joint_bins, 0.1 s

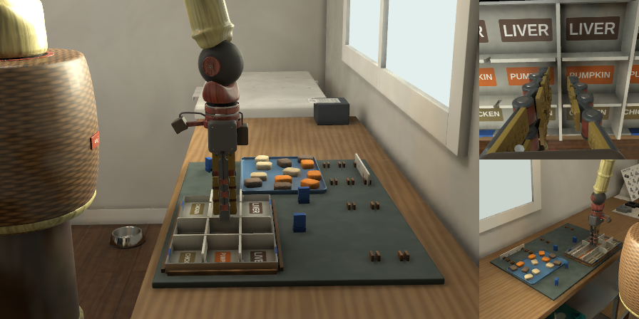R joints 20 31 46 88 2 15 -26, 494 -169 66, 0 1 -100, 6 -100 -1, 20. Torso joints 423. Camera 583 -1283 487, -5 96 -28, 100 5 -2

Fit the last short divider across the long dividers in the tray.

123 126 125 128 129 134 118 39 128
